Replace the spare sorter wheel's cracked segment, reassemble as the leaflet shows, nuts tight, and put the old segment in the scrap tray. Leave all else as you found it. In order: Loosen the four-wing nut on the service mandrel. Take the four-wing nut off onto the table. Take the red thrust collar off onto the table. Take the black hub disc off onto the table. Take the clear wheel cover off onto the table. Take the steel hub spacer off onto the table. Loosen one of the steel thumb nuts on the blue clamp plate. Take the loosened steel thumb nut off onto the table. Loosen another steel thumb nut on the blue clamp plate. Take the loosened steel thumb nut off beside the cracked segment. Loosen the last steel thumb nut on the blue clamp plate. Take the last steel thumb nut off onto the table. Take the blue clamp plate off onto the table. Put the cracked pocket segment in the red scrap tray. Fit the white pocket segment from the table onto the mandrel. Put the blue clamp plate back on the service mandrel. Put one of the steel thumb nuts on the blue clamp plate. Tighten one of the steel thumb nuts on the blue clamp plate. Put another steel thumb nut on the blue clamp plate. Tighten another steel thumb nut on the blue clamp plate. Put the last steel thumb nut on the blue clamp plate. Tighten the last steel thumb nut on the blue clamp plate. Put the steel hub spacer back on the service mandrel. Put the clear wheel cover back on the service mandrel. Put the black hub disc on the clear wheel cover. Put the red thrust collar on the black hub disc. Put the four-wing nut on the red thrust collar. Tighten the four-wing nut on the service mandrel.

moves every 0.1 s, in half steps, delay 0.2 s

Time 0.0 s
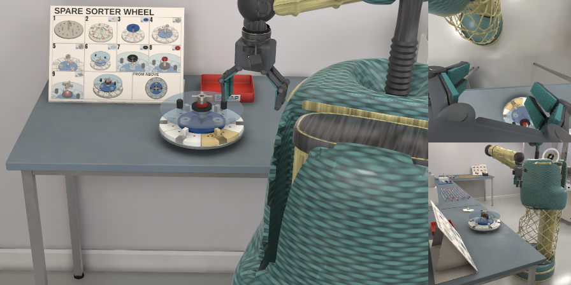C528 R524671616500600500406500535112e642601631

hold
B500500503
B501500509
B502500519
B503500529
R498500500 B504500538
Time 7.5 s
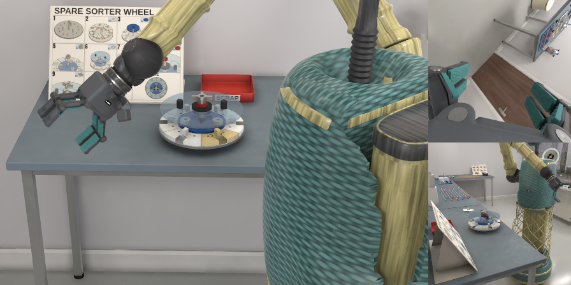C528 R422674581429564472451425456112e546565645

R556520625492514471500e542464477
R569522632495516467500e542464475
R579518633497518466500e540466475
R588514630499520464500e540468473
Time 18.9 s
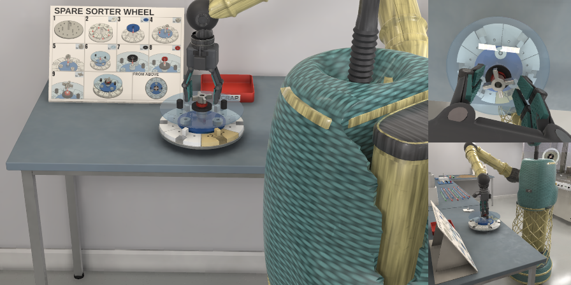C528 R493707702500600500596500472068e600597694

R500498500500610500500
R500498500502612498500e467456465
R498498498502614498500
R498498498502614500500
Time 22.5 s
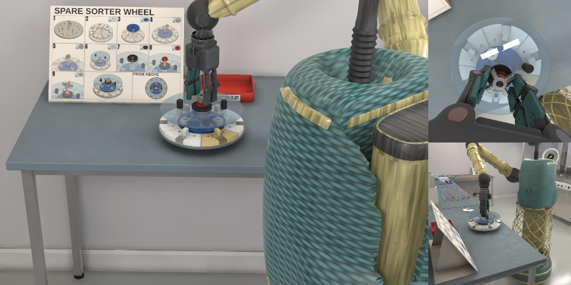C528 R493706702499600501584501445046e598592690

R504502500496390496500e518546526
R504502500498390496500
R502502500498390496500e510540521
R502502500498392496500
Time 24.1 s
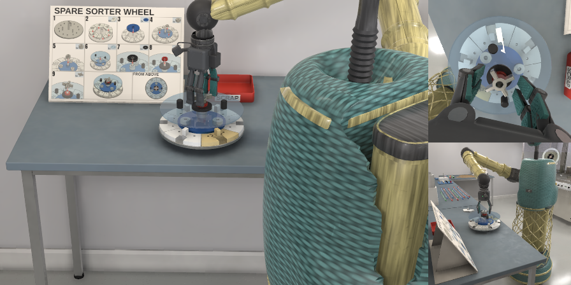C528 R493707702500600500547500589068e606609700

R500498500500554500500e496490496
R500498498502578500500
R500500498502596500500e487472487
R498498498500604500500
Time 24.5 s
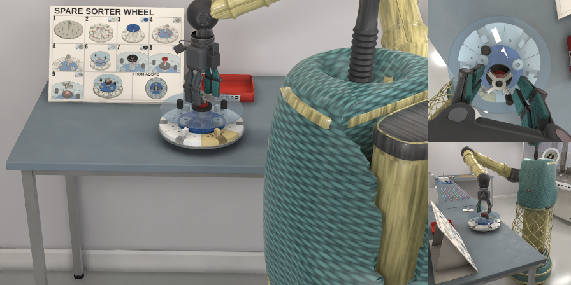C528 R493706702500600499570500572068e606608699

R498498500500608500500e483466483
R500500500502610498500
R500500498502610498500e480462478
R500498498502608500500
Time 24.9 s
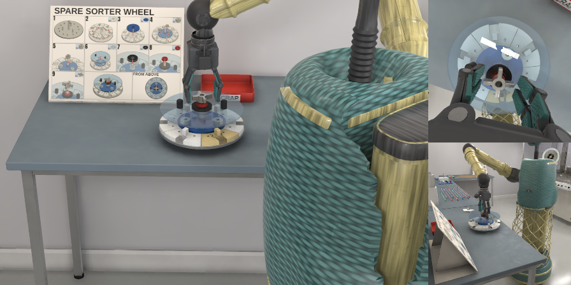C528 R493706702500600500600500502068e603601696

R500498500500608500500
R500498500500610500500e472458472
R498500500502614500500
R500498498502614500500e465454463
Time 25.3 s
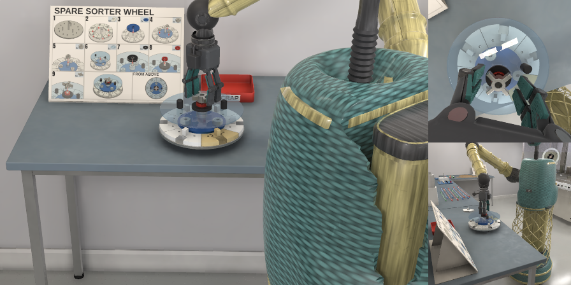C528 R493706702500600499570499428068e598592691

R500498498500612498500
R500498500500614498500e457454458
R498498500502614500500
R498500498502614500500e450454450
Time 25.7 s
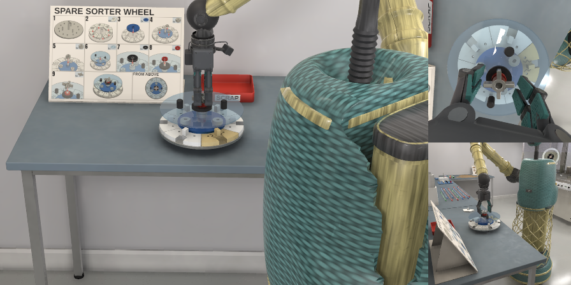C528 R493706702500600499492499400068e591582683

R500498498502612498500
R500500500502614498500
R498500500502614500500e441464441
R498498500502614500500
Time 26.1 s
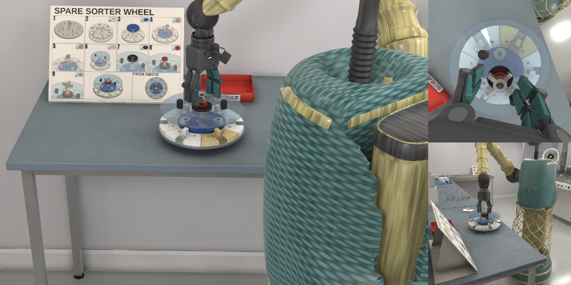C528 R493706702501600500419500441068e580572672

R502498500500614500500
R500498500500596500500e448480449
R498500498500572500460
R500500500500542500460
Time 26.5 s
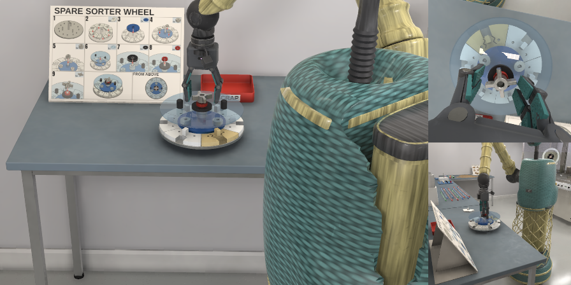C528 R493706702500600499402500521068e566565658

R502500500500516498460
R500500500500502498460
R502500498500498498490
R502500498500482498490
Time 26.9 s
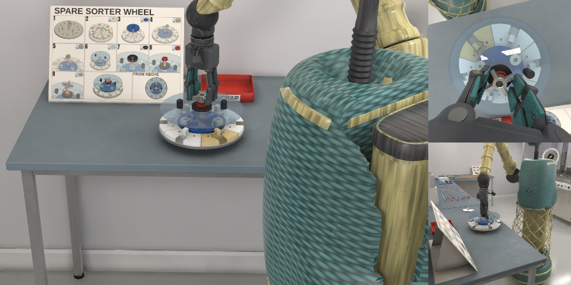C528 R493706702500600499412500547046e561563653

R502500498500458500490e526506524
R502500498500428500500
R502500498500402500500e558522555
R502500498500388500500
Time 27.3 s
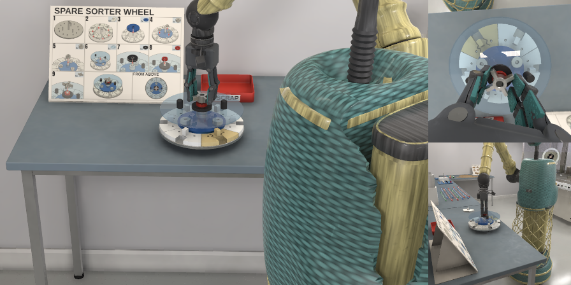C528 R493706702500600500404500527045e563564655

R502500498498382500500
R502500498498382500500e567540566
R504500498498384500500
R504500498498384500500e561550563
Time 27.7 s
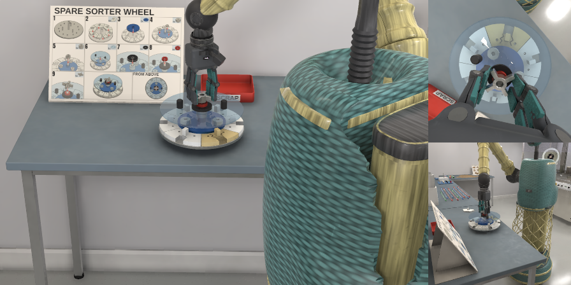C528 R493706702500600500414500449045e575569667

R504500498498382500500
R504500498496382498500
R504500498496384498500e548556550
R504500498496384498500
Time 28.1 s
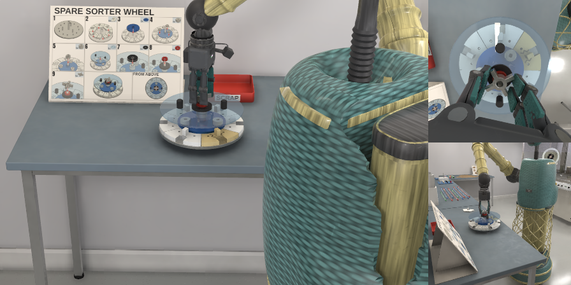C528 R493706702500600501483501402045e587578679

R506500499496382498500e539556543
R504500500496386498500
R504500500498386498500e529552535
R504500500498388498500
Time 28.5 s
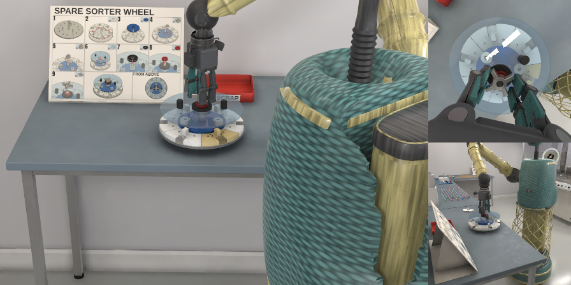C528 R493706702499600501563501422045e596589688

R504500500498390496500e522546528
R504500500498390496500
R504500500498390496500
R504500500498390496500e512538519
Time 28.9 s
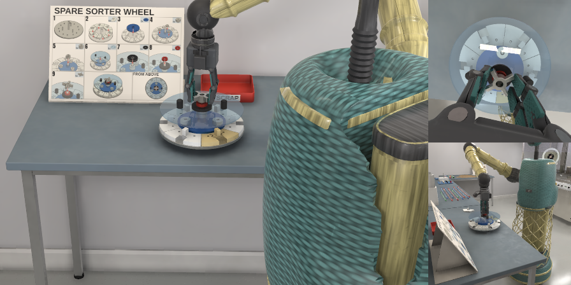C528 R493706702499600500600501493046e602598694

R504500500498392496500
R504500500500400496500e507532515
R502500500500418496500
R502500500500440496500
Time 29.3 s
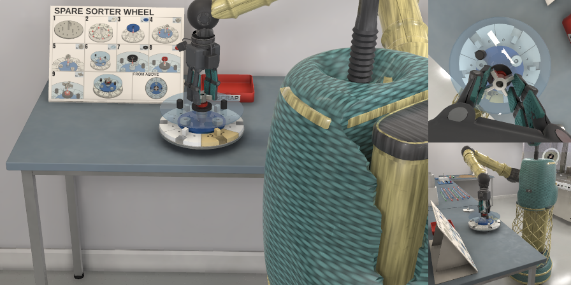C528 R493706702499600500575501567045e606606698

R502500500500468496500
hold
hold
R502500500500500498522
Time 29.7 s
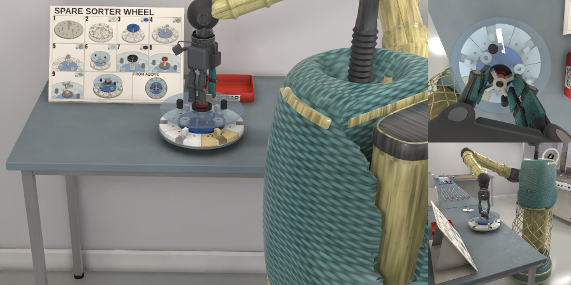C528 R493706702499600500546501589045e607610700

hold
hold
R498498498
hold
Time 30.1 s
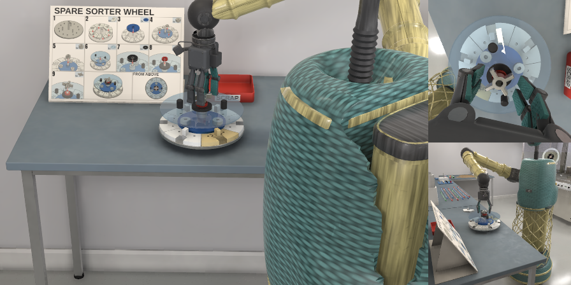C528 R494706702499600499546501589068e607610700

R498500500500516498500
R500500500500540498500e494492498
R500500500502568500500
R500498498502590500500e493476489
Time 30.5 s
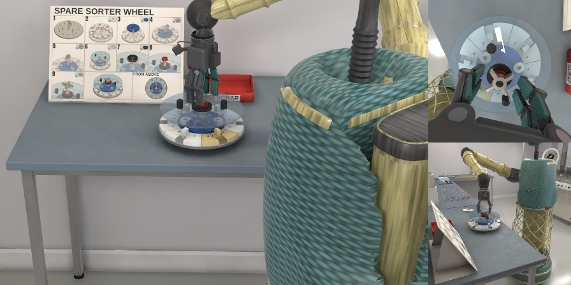C528 R493706702500600500554500584068e606609700

R500498498500602500500
R500500500500606500500
R500500500502608500500e484464481
R500498498502610498500
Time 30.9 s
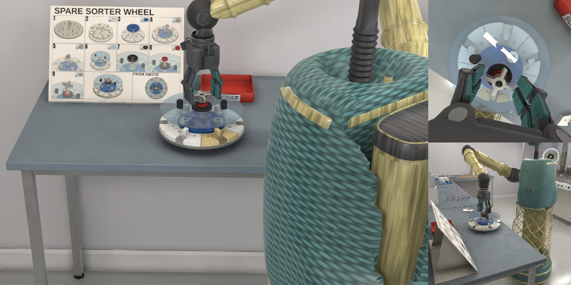C528 R493706702500600499595500532068e604605698

R500498498502608500500e480462478
R498498500502608500500
R500500500500608500500e476460474
R498498500500612500500
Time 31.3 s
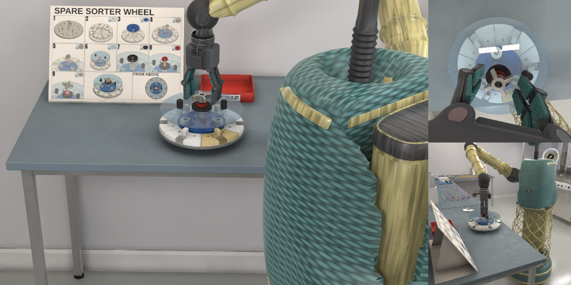C528 R493706702500600500588500453068e601596693

R500498498500612500500e469456467
R500498500502614498500e467456465
R500500500502614498500
R498500500502614500500
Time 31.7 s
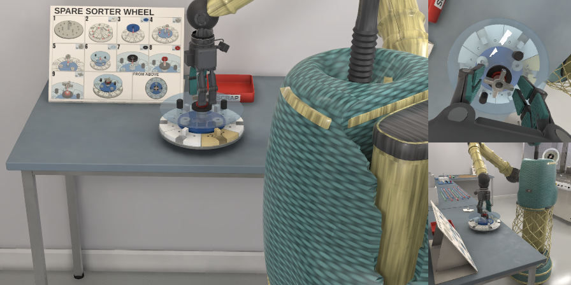C528 R493706702500600499523499403068e595587687

R498498500502612500500e456452452
R500498498500612500500
R500498500500614500500
R500498500502614498500e441458443
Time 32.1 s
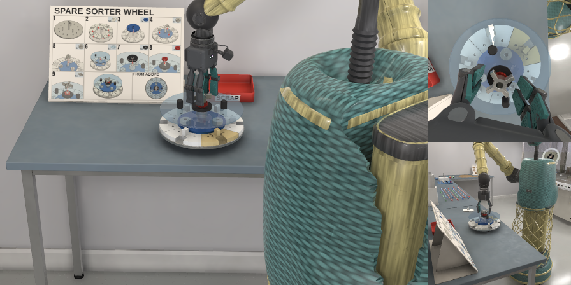C528 R493706702500600500442500418068e585576677

R498498498502612498500
R498498498502612500500
R500500500500608500500e441474441
R500500500500586500500
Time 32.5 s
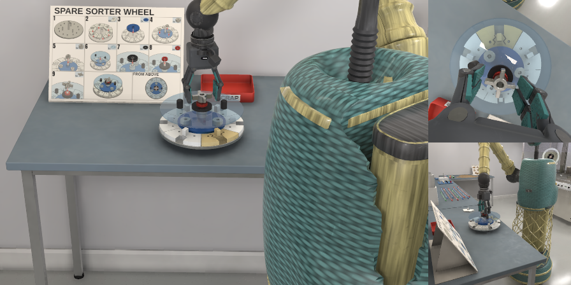C528 R493706702500600500400500490068e573568665

R500500500500558500460
R500500500500528498460
R500498500500508498460
R500500498500500500460
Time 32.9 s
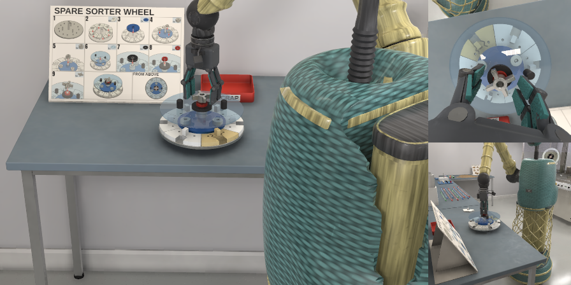C528 R493706702500600499411500545063e562563655

R502500498500500500490
R502500498500500500490
R500500498500492500490e511502509
R500500498500470500500
R502500498500444500500
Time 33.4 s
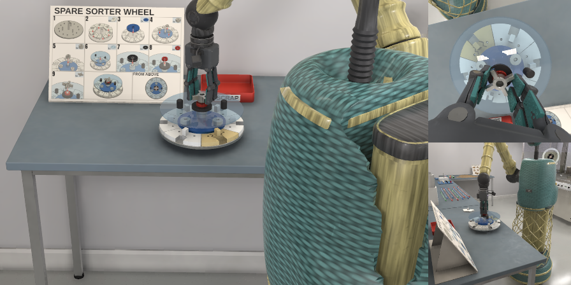C528 R493706703500600499412501547045e561563654

R502500498500414500500
R502500496498394500500e565526562
R502500496498386500500
R504500496498384500500
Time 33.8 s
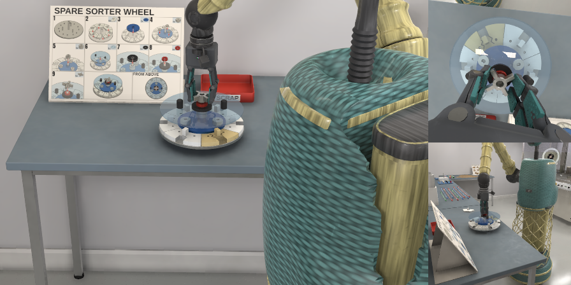C528 R493706703501600500400501510045e568565660

R504500496496382500500e569546566
R504500496496384500500
R504500496496384500500e559554561
R504500498496384500500
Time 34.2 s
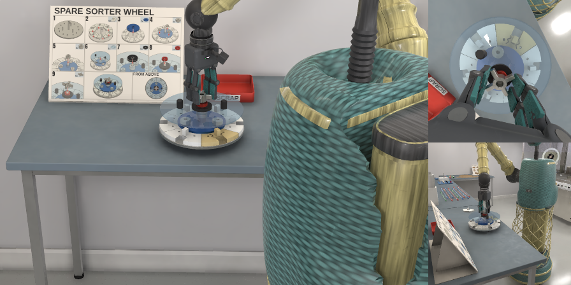C528 R493706702500600501427501432045e581573672

R506500499496384498500e550558554
R506500499496384498500
R506500499496384498500
R506500501496384496500e533556541
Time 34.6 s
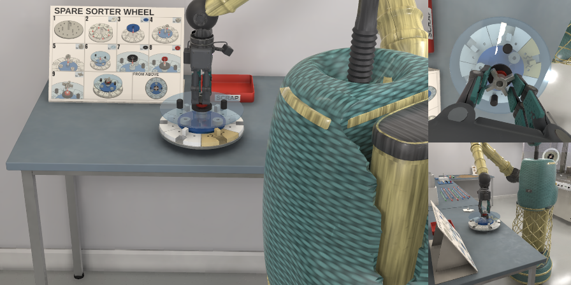C528 R492706702499600501504501400045e592583684

R506498501496386496500
R506498501496388496500e524548530
R504496500498390496500
R504496500498390496500e518542524
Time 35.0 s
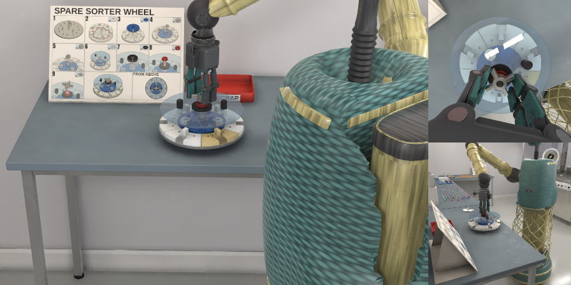C528 R493706702498600501578502437045e599593691

R504494502498390496500
R504492502500390496500e512538519
R504492502500392496500e511536517
R502492502500394496500e507530515
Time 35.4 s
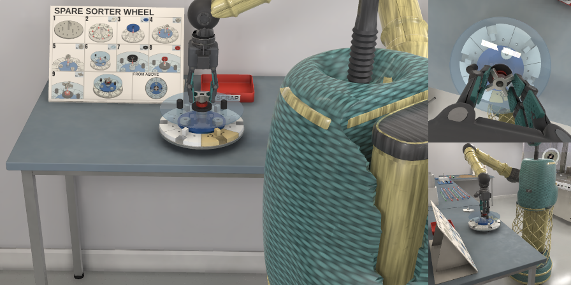C528 R493706702498600500599502514045e604602696

R502492500500408496500e503522510
R502492500500428496500e501518508
R502492500502456496500
hold
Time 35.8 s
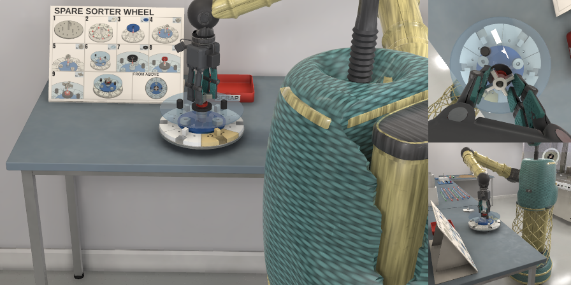C528 R493706702499600499563502578045e607609700

R498498500500496500500
hold
R500498498500500500500
R500498498
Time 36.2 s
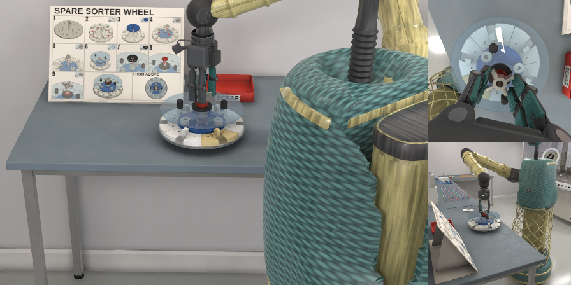C528 R493705702500600500546500589045e607610700

R500488498
R500472500500502500500
R505462506500506500500
R515458513500508500500
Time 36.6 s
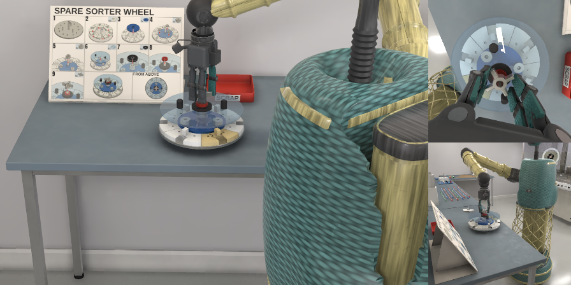C528 R493704702500600500546500589045e607610700

R533468533500512500500
R555486557500516500500e556508501
R570496570500516500500e566516501
R574502574500516498500e566518499
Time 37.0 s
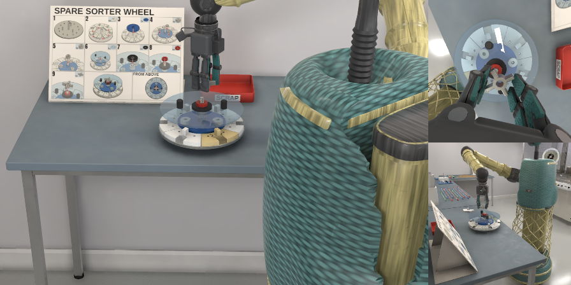C528 R497696706500600500551500586045e612607699

R574500574502518498500e562520499
R574502572502518498500
R570518570500520500500
R565540564500522500500
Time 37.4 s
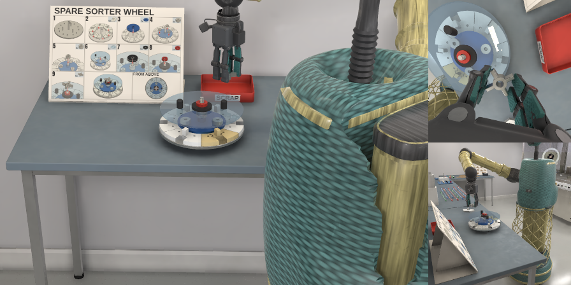C528 R512696721500600500562500579045e627611699

R546568546502522498500e526532506
R528588528502522498500e507538513
R511600511502520500500e493538515
R502602500502518500500e485534515
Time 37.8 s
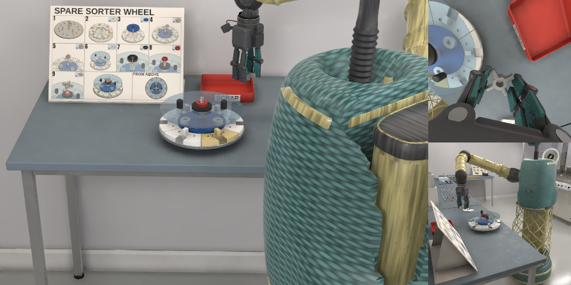C528 R526705735500600499573500568045e636617699

R500590496500514500500
R498570496500510500500
R498544498
R498528498
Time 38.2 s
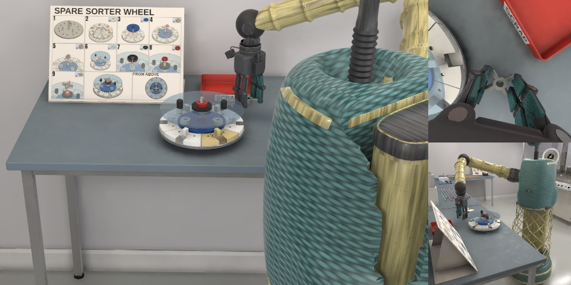C528 R528726737501600499582500557045e633624702

R500514498
R498506498
R498500498
hold
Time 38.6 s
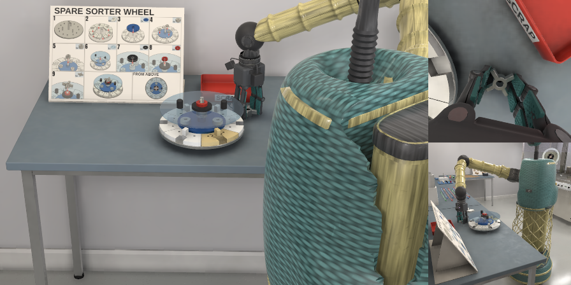C528 R528734737501600500583500556045e631626703

R498500498500500500522
hold
R500500498
hold
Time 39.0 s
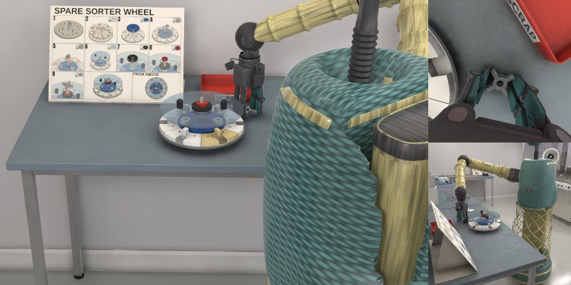C528 R527734736500600500583500556055e631626703

hold
hold
R500484500500502500500
R500464500500504500500e512492495
R500434500500508500500e519478490
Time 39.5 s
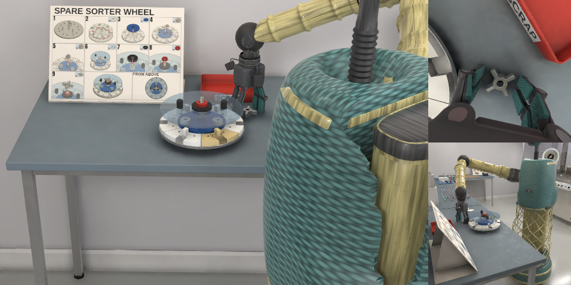C528 R527734736500600500583500556067e631626703

R498410498500514500500e517466485
R494394498500518500500e513458483
R489394491500520500500e507456483
R474404476500522500500e491454485
